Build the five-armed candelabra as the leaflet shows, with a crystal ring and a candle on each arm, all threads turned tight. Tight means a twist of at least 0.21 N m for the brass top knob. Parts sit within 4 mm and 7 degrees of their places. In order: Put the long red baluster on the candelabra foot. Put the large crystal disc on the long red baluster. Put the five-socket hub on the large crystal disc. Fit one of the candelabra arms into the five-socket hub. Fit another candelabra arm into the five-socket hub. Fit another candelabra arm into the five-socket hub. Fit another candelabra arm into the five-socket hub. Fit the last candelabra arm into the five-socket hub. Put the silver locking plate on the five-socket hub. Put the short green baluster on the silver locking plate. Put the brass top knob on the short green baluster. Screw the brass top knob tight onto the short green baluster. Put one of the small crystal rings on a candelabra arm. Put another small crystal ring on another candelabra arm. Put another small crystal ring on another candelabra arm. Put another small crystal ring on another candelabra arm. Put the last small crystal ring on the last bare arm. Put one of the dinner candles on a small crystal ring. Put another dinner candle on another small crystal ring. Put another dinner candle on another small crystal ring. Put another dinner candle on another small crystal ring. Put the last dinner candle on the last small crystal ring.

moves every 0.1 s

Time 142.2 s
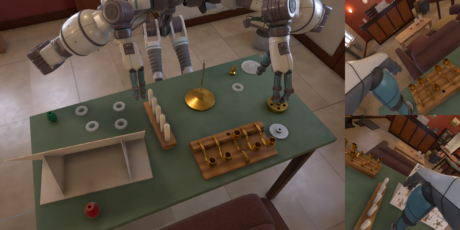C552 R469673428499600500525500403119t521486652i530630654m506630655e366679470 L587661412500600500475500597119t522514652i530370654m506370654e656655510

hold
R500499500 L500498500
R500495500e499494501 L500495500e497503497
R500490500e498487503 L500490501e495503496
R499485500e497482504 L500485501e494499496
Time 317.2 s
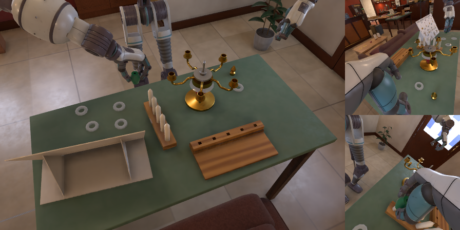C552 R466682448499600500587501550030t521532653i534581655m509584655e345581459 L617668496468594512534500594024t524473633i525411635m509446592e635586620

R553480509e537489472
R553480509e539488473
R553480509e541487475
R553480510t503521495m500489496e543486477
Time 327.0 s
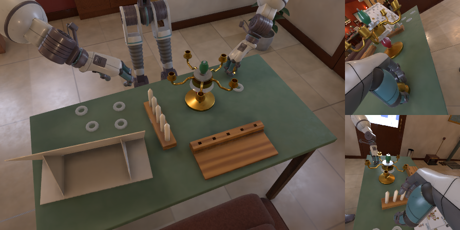C552 R450668428506594534598500482053t522521653i534594655m509595655e333579470 L580727504500600499572500570024t521465654i533419654m509421655e639597595

Lt500501500i500504500m500505500
Li500504500m500505500
Li500504500m500505500
Li500504500m500505500
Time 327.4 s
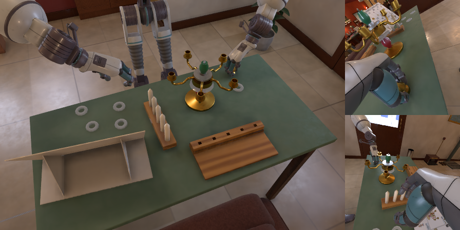C552 R450668428506594534598500482053t522521653i534594655m509595655e333579470 L580727503500600499572501570019t521466654i533424654m509427655e639597595

Li500504500m500500499
Li500505500
Lt500497499i500500499m500502499
Lt501491498i500502499m500505499
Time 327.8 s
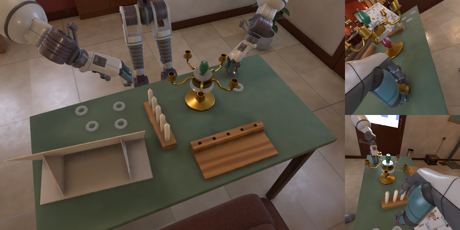C552 R450668428506594534598500482053t522521653i534594655m509595655e333579470 L580727504500600499572501570018t521466653i534427655m509428654e639597595

L500499500
L500491499500499500500t500493499
L500481497500498500500
L501473491500494500500t500495499i499503499m500505498
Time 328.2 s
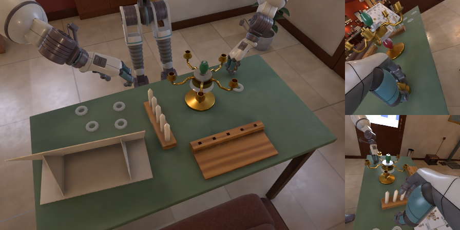C552 R450668428506594534598500482053t522521653i534594655m509595655e333579470 L580723503500600499571501571013t522462653i534428654m509429655e639596597

L501470484500489500500t500493499i499504499m499506498
L502471476500485500500t500492498m499507497
L502475472500483500500t500491498i499504499m499508497
R500501499 L502476470500482500500t500490498i499505499
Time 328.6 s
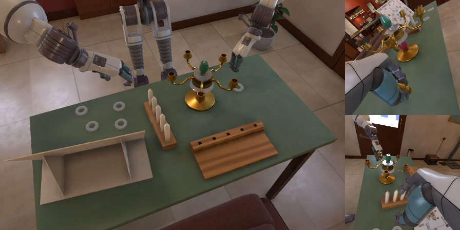C552 R450668429506594534598500482053t522521653i534594655m509595655e333579470 L581712494500600500555500583011t522461653i533429654m509430655e639594599

L503476470500481500500t500489497i499506498m500508496
L503476471500481500500t500488497m500509496
L502476471499481500500t500487497i499506498
L502475470499481500500t500486496i499506498m499510495
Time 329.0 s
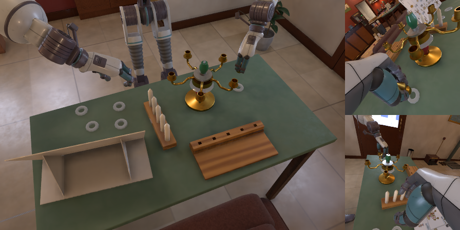C552 R450669428506594534598500482053t522521653i534594655m509595655e333579470 L583702482500600500531500595011t522461653i534429654m509431655e640594596

L502476471499481500500
L502476471500481500500t501484495i499507497m499511494
L501477471500481500500e500500478
L499477473500481500500t501483495i498508497m499512494
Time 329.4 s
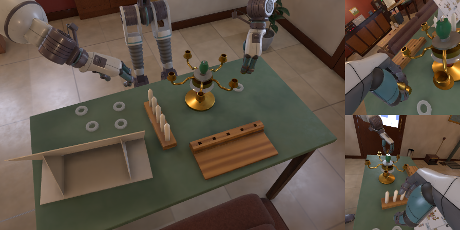C552 R450669428506594534598500482053t522521653i534594655m509595655e333579470 L584692469500600500503500600010t522460653i534429654m510430655e640595589

L497477475500481499500
L494479480500481499500t501482494i498508497m498513493
L491479481499481499500t501481494i498509497m498514493
L488481484500481500500
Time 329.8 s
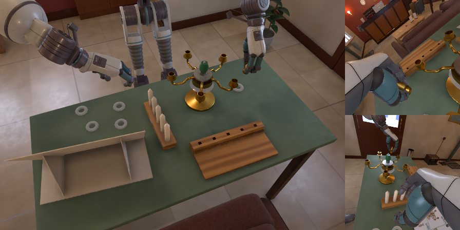C552 R450669428506594534598500482053t522521653i534594655m509595655e333579470 L582682460500600499476501597010t522460653i533429654m509431655e639596578

L486483487501481500500t501479493i498510496m499515492
L484483490501481499500e495501466
L481484493500481499500e493501463
L477484495501481499500e493502462
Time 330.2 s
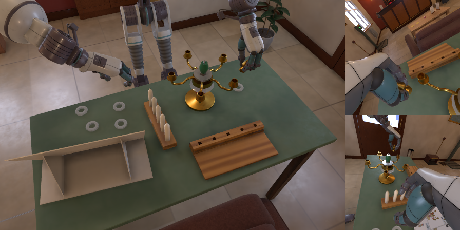C552 R450668428506594534598500482053t522521653i534594655m509595655e333579470 L576675455500600498450502586010t522460653i533429654m510431656e638597565

L474487498501482500500e490505460
L472486500501482500500e487504458
L471488503501481499500
L469487504502481499500
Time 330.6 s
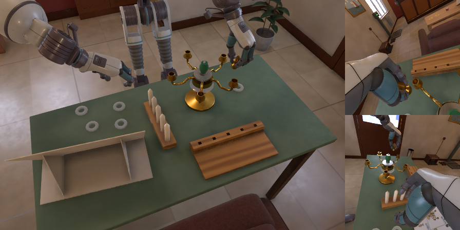C552 R450668428506594534598500482053t522521653i534594655m509595655e333579470 L565669454500600498428502570010t522460653i533429654m510430656e633599549

L469488504502481500500i498509497m497516491
L469489504502482500500e478506455
L468489504502482499500e476497453
L468488505502481499500e474486451
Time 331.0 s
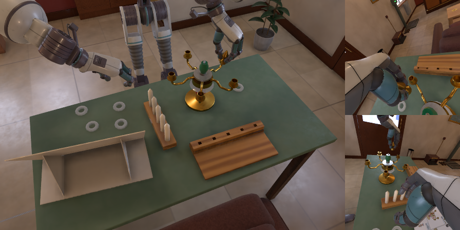C552 R450669428506594534598500482053t522521653i534594655m509595655e333579470 L553664456500600498412501548009t522460653i533429654m509431655e625601531

L469487504502481500500e473477452
L469489504502482500500e472472454
L470489504502482500500e471465457
L475494504502484500500e472468464
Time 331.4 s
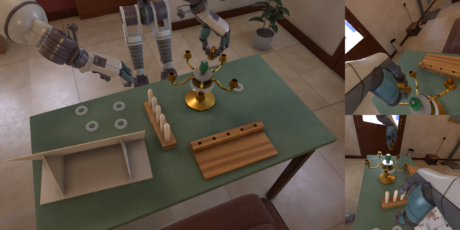C552 R450669428506594534598500482053t522521653i534594655m509595655e333579470 L540659457500600498403501522009t522460653i533429654m509431655e614590512

L480501504502487500500e476478472
L488510504502492500500e483485481
L495512502502497500500e489485489
L499509501e495490495
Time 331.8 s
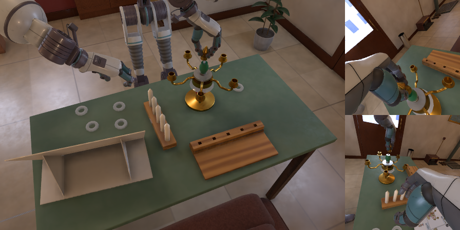C552 R450669428506594534598500482053t522521653i534594655m509595655e333579470 L534662458501600499400501509009t522460653i533429654m509431655e607582504

Le498496498
hold
Lt501480494i499510497m499516491
hold
